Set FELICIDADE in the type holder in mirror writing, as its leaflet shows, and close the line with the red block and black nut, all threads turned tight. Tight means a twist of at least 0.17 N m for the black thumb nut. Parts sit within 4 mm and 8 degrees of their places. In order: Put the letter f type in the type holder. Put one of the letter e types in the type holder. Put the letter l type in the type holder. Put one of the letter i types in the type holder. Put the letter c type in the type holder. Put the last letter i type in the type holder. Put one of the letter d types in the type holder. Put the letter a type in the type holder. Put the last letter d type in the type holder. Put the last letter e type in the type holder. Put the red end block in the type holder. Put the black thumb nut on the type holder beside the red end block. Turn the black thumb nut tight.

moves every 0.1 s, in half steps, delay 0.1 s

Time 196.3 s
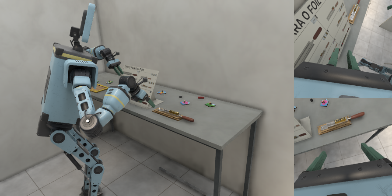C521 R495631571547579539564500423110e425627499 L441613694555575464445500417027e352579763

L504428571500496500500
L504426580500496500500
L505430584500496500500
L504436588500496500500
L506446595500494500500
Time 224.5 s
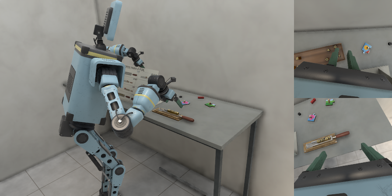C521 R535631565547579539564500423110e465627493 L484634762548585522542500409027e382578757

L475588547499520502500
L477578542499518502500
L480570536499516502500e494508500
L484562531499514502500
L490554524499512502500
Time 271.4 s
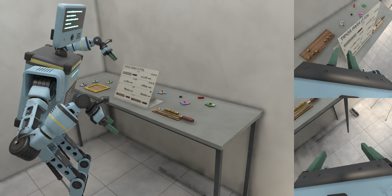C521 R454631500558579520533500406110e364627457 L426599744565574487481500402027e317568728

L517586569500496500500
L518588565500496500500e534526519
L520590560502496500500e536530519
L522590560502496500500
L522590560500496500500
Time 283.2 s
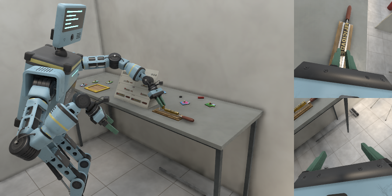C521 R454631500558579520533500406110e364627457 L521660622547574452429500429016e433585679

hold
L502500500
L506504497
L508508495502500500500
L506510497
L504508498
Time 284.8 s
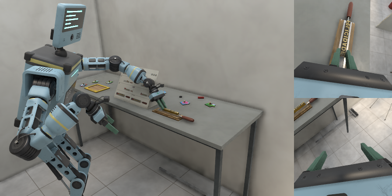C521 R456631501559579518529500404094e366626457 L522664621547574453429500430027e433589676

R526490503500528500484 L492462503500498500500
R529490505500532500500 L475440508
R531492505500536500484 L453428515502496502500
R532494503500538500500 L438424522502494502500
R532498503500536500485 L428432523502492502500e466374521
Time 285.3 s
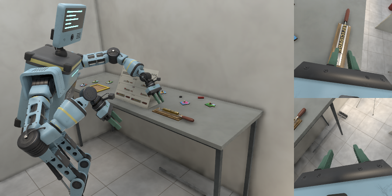C521 R463629502561579499498500400063e379620455 L514648624549575455431500427027e430568684

R526502503500530500500e554502515 L432448521502492504500e467392507
R520504504500524500500e542504514 L441460518502494504500
R518504504498520500500e538502514 L449466517500496502500e469444517
R518504504498520500485e536502515 L451472517500496502500e467464529
R518504502500520498500e531502513 L452480519502494502500e469476537
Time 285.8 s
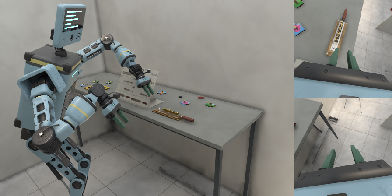C521 R469630502559579484475500403035e391620459 L498637629550576458436500424027e421548687

R516506502500518500500e527502513 L451484517502494502500e469482535
R516508502500518500500e528502515 L451484515500494500500e469486537
R518510504500522500500e532504519 L439486518500494500500e461500558
R524518504500528500500e540506524 L420494526502492502500e450532589
R531520505500532500500e547506530 L409498531502490502500e442558606
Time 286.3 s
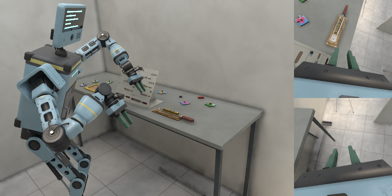C521 R475633503555579473456500410034e400621464 L482634634551577462440500420027e411548703

R533524507500536500500e547504534 L401506534502490502500e438574602
R533528505498538500500e548502536 L403514531502490502500e436580588
R530534503498536500500e543502534 L409520531500490502500e439582572
R531540505500536500500e541500534 L418524528500492504500e445572555
R533540507500536498500e541494532 L440518520500494502500e457548536
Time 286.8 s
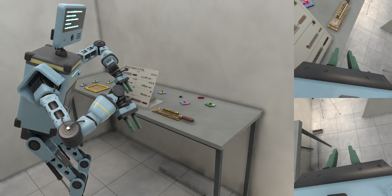C521 R483641504542579456428500431034e412622473 L457637643553578467448500415027e394568725

R533542505500536498500e539490532 L463512512500496502500e476528518
R530546503500534500500e535494535 L482508504e489514509
R526538503500528500500e529496531 L496502500
R518530502500520500500e522498524
R510518501500512500500e513498515
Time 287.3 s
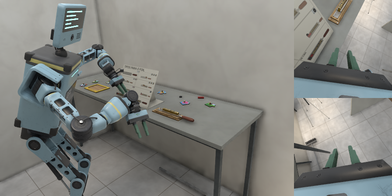C521 R491652505528579446411500453034e421621481 L452639644553579468449499414027e391572728

R504508502500506500500e507498507
hold
hold
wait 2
B501498503
B502496506
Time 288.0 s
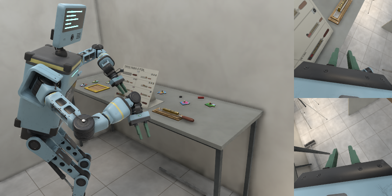C521 R491653505527579445410500456034e422620482 L452639644553579468449499414027e391572727

B504493509
B505491512
B506488515
B507486519
B508484522
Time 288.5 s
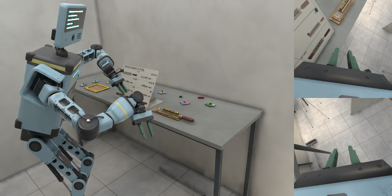C521 R498652507529579446412500452034e431620481 L452639644554579471453499412027e387572724

B510482525
B511480527
B512478530
B513476533
B514474535
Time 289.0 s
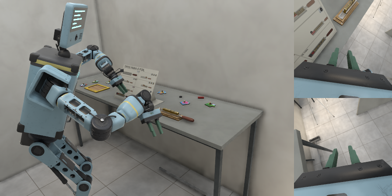C521 R512652513535579449418500443034e449620481 L453639645557579476462499407027e380572718

B515472538
B516471540
B517469542
B518467544
B518466546
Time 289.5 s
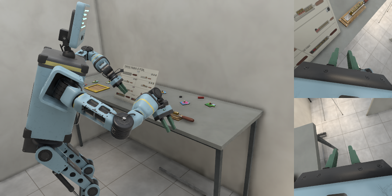C521 R532652524542579455427500432034e475620483 L454639645560579485476499403027e371572707

B519465548
B520465549
R500500500 B521464551
B522462552
B522461553
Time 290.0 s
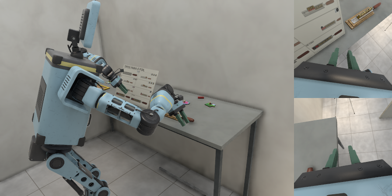C521 R553652541549579463441500420034e506620491 L454639647561579496495499400027e362572691

B522461554
B522461554
R499500502 B522460555
B522460555
B522461554
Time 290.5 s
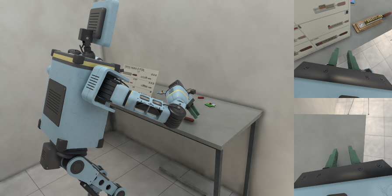C521 R574653565556579474458500409034e537620506 L455639648561579509515499401027e355572673

B523460555
B523460554
B522461554
B522462553
B521462552
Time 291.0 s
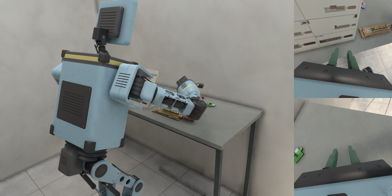C521 R589653592560579486477500403034e565620527 L456639650558579521534499406027e353572654

B521463551
B520464550
B519465548
B519466546
B518467545
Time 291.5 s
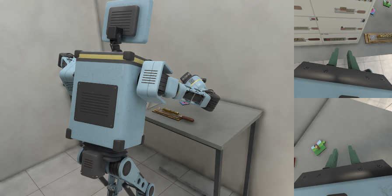C521 R597653619561579497496500400034e586620550 L456639651553579531551499414027e354572637

B517469543
B516470541
B515472538
B515474536
B514476533
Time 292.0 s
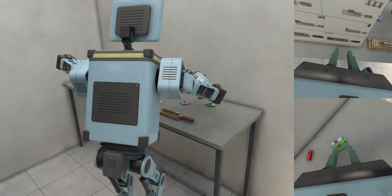C521 R600653643561579507511500401034e599620572 L456639653548579539564499423027e357572623

B512477531
B510479528
B510481525
B509484522
B507486519
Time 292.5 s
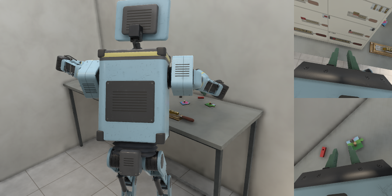C521 R601653659560579513522500402034e607620588 L456639654543579544572499430027e361572614

B506488516
B505490513
B504493510
B503495507
hold
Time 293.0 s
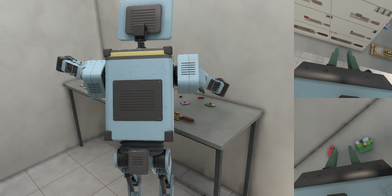C521 R600653667559579516527500404034e609620595 L456639654541579546575499434027e363572610

hold
hold
hold
hold
R501500502
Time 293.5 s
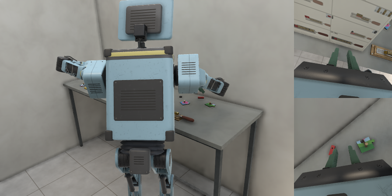C521 R600653667559579516527500404034e609620595 L456639654541579546575499434027e363571610

R500502508500506500500
R499504517500514500500e484492523
R496508528500524500500e472484539
R494512537500532500500e459480551
R494514543500536500500e450474558
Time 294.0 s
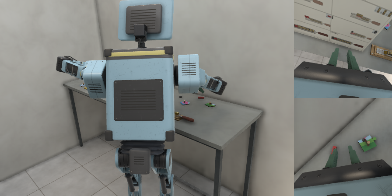C521 R600654672560579508514500401034e603618603 L456639654541579546575499434027e363571610

R496514545499536498500e446468557
R497518540501532498500e444470552
R497522532502526499500e448476542
R498528521500518500500e459484531
R498530515500512500500e471490521
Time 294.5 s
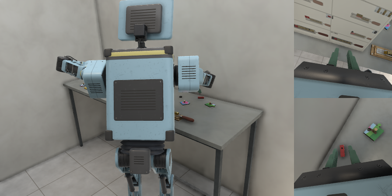C521 R599659682561579490484500401034e589611616 L456639654541579546575499434027e363571610

R500520508e484496511
hold
R500500500
hold
hold
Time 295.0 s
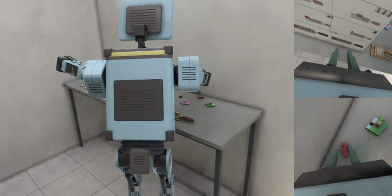C521 R599663683560579488481500402034e587610617 L456639654541579546575499434027e363572610

R510508497e508496498
R519518494e513492496
R523522493500502500500e513492496
R519522494e510494497
R510522497e501500498
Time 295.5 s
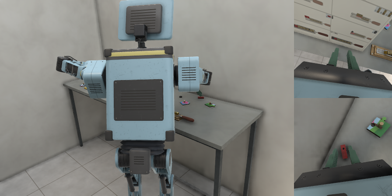C521 R602666682560579488480500402034e590609617 L456639654541579546575499434027e363572610

R504520499
hold
R499506498
hold
R500500500500500500475
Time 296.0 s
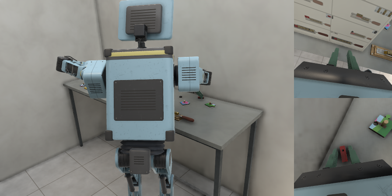C521 R603670682560579488480500402034e589610616 L456639654541579546575499434027e363571610

hold
hold
hold
hold
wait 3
R500482500
